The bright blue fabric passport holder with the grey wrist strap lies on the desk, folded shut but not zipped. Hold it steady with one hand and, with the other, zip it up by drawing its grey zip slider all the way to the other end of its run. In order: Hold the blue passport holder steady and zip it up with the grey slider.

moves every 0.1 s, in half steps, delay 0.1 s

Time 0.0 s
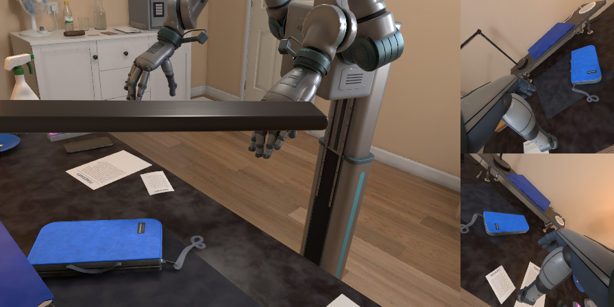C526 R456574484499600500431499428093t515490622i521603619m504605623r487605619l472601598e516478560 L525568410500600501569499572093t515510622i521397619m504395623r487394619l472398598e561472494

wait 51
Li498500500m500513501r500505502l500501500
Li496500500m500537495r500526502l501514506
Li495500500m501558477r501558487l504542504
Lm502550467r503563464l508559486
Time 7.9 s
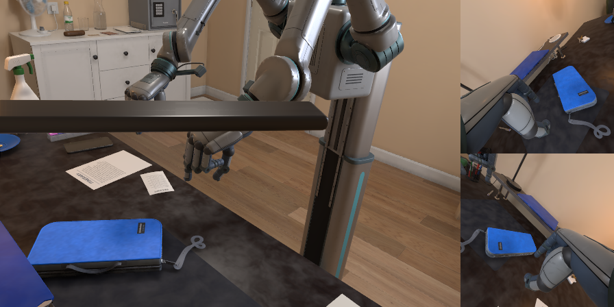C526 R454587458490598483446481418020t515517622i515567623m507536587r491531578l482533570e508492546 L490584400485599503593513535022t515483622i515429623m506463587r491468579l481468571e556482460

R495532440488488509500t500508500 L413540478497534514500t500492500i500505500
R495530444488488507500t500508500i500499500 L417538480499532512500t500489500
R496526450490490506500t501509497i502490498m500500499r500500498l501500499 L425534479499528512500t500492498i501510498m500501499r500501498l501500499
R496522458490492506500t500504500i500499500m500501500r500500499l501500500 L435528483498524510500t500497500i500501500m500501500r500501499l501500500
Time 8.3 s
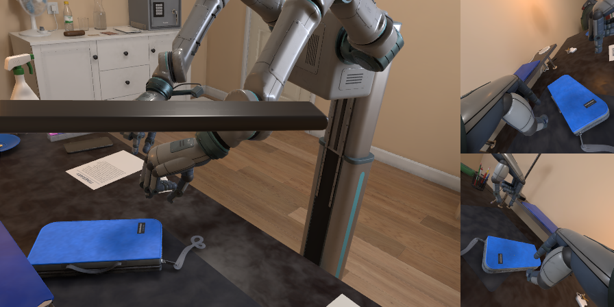C526 R453594444487596474455471415008t515527622i515564623m507536587r491531578l482533570e503504540 L472593395477597506597522512008t515472622i516436623m506463587r491468579l481468571e549499448

R498518466492494504500t500509497i501492498m500500499r500500499l501500500 L449522488500518508500t501491497i501508498m500500499r500501498l501500499
R499512476494496502500t499501501i499505501m500500501r500500501l500500501 L466516494500514506500t500499501i500496501m500499501r499500500l500500501
R500504490 L484508497i499496501r500499500
Lt499503501m500500501r500499500
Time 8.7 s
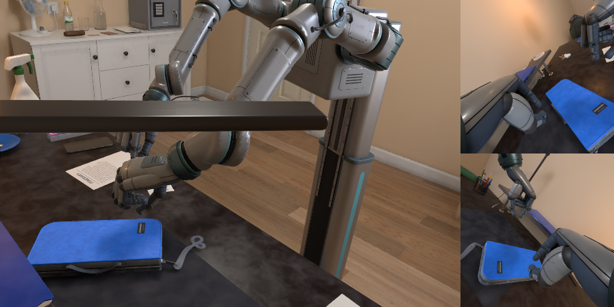C526 R452597438486594469459466415001t515533621i516561622m507536587r491531578l482532570e501513538 L462597392473596510596527499000t516467621i516439622m506464586r491469578l482468570e544515443

hold
Rr500500499 Lr500501500
hold
hold
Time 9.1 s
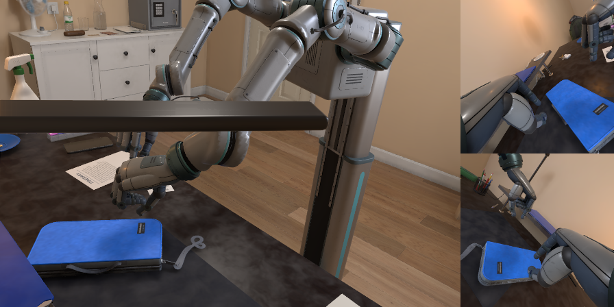C526 R453597438485594469459466415004t515531622i515564622m507536587r491531578l481532571e501513537 L462597392473596509596527499004t515469622i516436622m506464587r491468579l481468571e544516442

R500508500e500508500 L500508500e504504496
R500520500e500522500 L500520502r500500499e504518496
R500534500e500536500 L500534500e502532500
R498546498e500544498 L500546500e500542500
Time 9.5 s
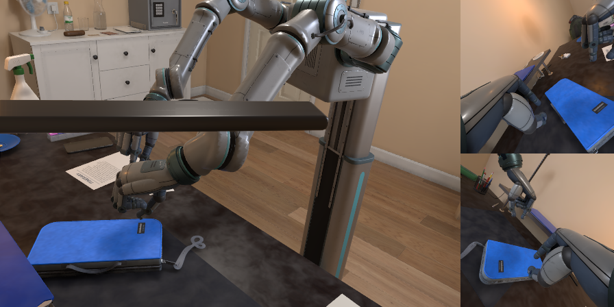C526 R453600438485594469459466415004t515531622i515564622m507536587r491531578l481532571e501516537 L462600393473596509596527500004t515469622i516436622m506464587r491469578l481468571e544517442

R498550498e500546498 L500550500e500544498
R500548500e500544498 L500548500e500544498
R502538502e500538500 L500538500e500540500
R502538502e500540500 L500538500e500540502
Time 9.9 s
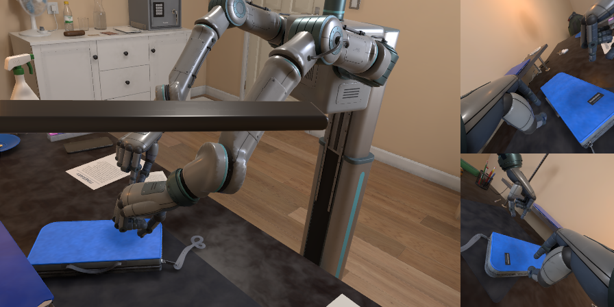C526 R452611438486594469459466415004t515531622i515564622m507536587r491531578l481532571e501525537 L462611393473596509596527500004t515469622i516436622m506464587r491469578l481468571e544527442

R500542500e500542500 L500540500e500542500
R500542500e500542500 L500542500e500540500
R500540500e500540500 L500542500e500540500
R500540500e500540500 L500540500e500540500
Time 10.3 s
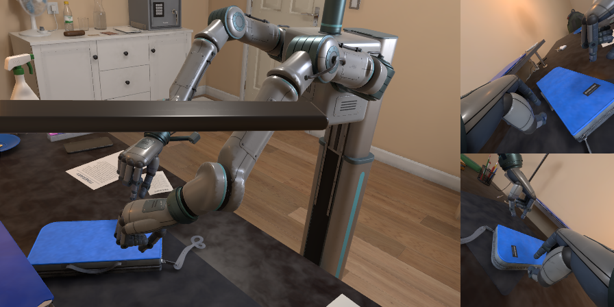C526 R453620438486594469459466415004t515531622i515564622m507536587r491531578l481532571e501534537 L462620393473596509596527500004t515469622i516436622m506464587r491469578l481468571e544536442

R500536500e500538500 L500534500e500536502
R500524500e500528502 L500522500e502528502
Re500512502 L500508500e502512502
hold
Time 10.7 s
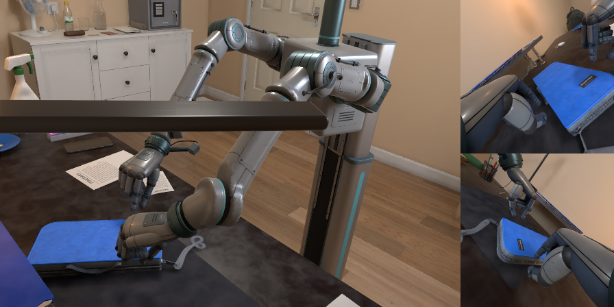C526 R453626438486594469459466415004t515531622i515564622m507536587r491531578l481532571e501542537 L462626392473596509596527499004t515469622i516436622m506464587r491469578l481468571e544544442

hold
hold
hold
R500516500 L502518504
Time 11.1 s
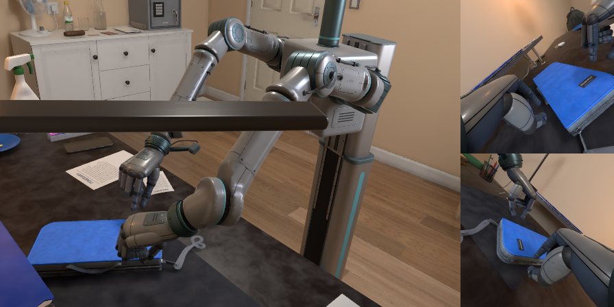C526 R453626438486594469459466415004t515531622i515564622m507536587r491531578l481532571e501542537 L462626393473596509596527499004t515469622i516436622m506464587r491469578l481468571e545544442

R500530500 L506534508
R500534496 L506538508
R502528494 L502532508
R502516492 L500524508
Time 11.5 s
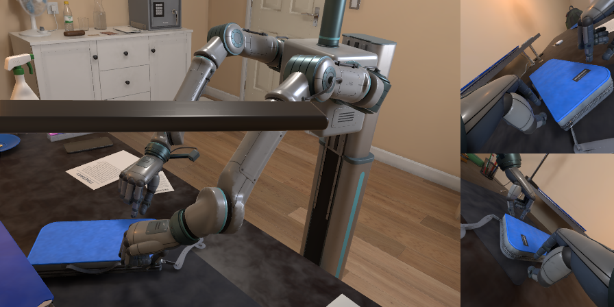C526 R453632437486594469459466415004t515531622i515564622m507536587r491531578l481532571e501546536 L463632394473596509596527500004t515469622i516436622m506464587r491469578l481468571e544546441

R502506490 L498510510
R502502490 L499502512
R504500490 L499500512
L498500508500502500500
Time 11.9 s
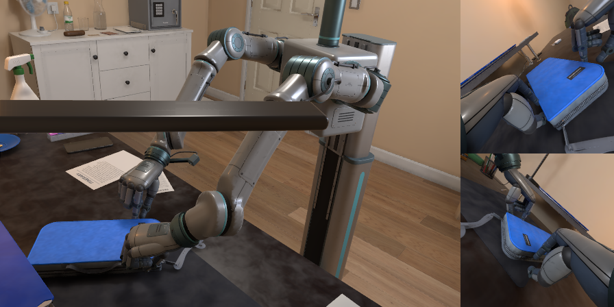C526 R453633436485594469459466415003t515531622i516562622m507536587r491531578l481532571e501549535 L463634396473596509596527500004t515469622i515436622m506464587r491469578l481468571e544546441

R504502494500498500500i499504501
Ri499506501
Ri499508501
R506500496i499509501
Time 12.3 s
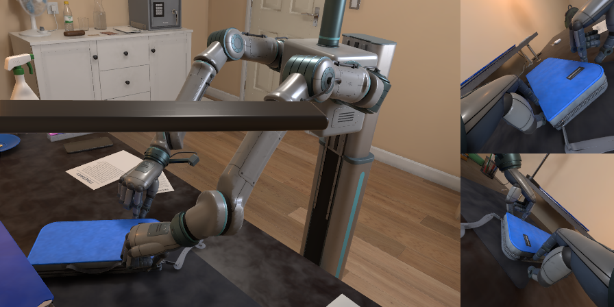C526 R452633435485594469460466415002t515531622i516559622m507536587r491531578l481532571e501549535 L463634396473596509596527499004t515469622i515436622m506464587r491469578l481468571e544546442

R514500497500498500500 L502500506500504500500
R522498499500496500500i498510501 L506500506500508500500
R534498500500494500500i498510501 L512500507502514500500
R544498504500494500500i498510501 L518500509502520500500
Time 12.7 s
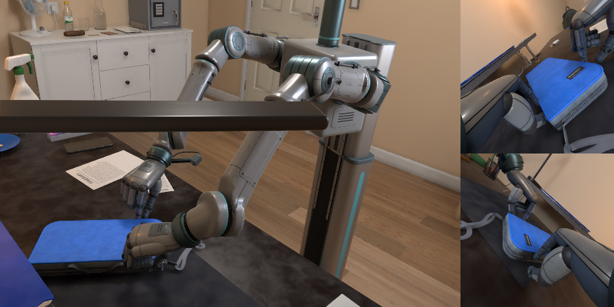C526 R455633436486594469461466415002t515531622i516561622m507536587r491531578l481532571e502548535 L464634396474596510596527496004t515469622i515436622m506464587r491469578l481468571e544546441

R552498506500492500500i498511501 L522500509500526500500i500499500
R560498507500490500500i498512501e508472504 L525500511500530500500
R562498505500490500500e502476510 L525500513500530500500
R562498505500488500500i498513501e501478512 L527500513502530500500
